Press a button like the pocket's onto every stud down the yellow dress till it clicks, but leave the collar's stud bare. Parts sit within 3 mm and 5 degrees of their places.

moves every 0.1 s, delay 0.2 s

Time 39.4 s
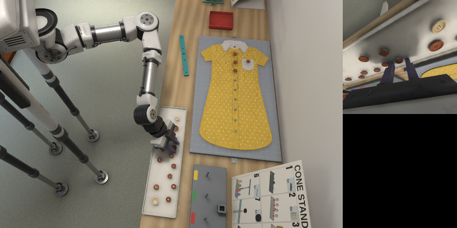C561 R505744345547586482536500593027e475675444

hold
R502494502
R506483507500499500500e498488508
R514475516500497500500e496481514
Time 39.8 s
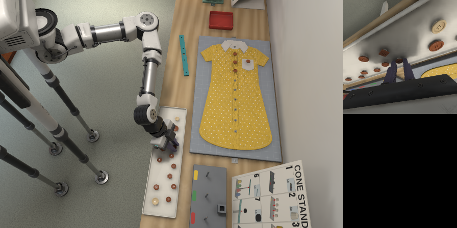C561 R505744345547586482536500593018e475675444

R524474527500496500500
R531479536500496500500
R535484540500496500500e486488530
R536489540500496500500e487490525
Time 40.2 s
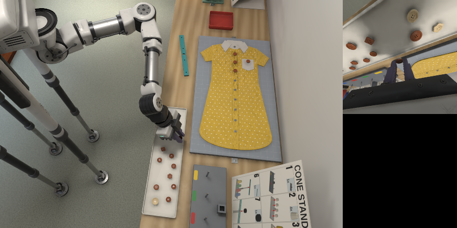C561 R512734354548586484532500595018e473670450

R537492540500495500500e487493524
R536495541500495500500e488499521
R536497542500495500500e489500518
R536498542500496500500e490500515
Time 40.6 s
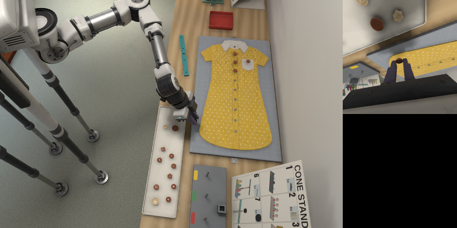C561 R527729371549586487526500597018e467666461

R536499542500496499500e491501513
R537500541500496499500e493502510
R537501541500495500500e495502507
R536503542500495500500e496504505
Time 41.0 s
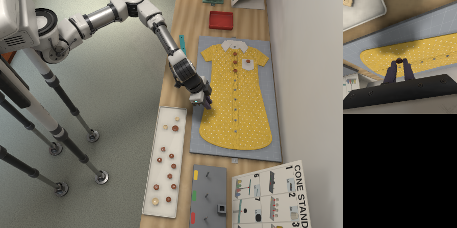C561 R542728389550586490520500598018e463666468

R536504542500495500500e497506504
R537504541500496499500e500508501
R536505541500496499500e503508498
R534508539500496500500e504508495
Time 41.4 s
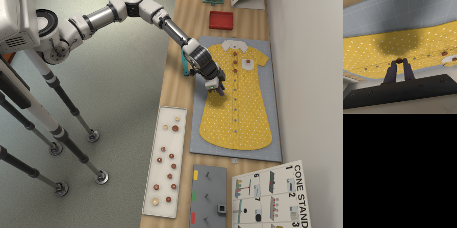C561 R558730407550586493513500599018e461668470

R533509537500496500500e506509492
R528508531500496499500
R520508522
R512505513
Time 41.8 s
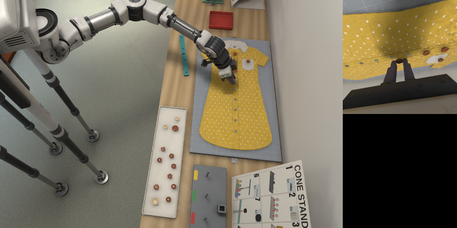C561 R572733424550586496508501600018e463671468

R505502506501499500500
hold
hold
hold
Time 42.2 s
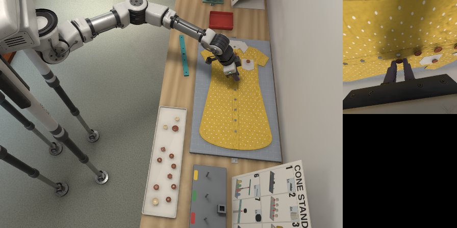C561 R576735429551586497505500600018e464674466

R500503500
R501506499
R501509499
R500509500
hold
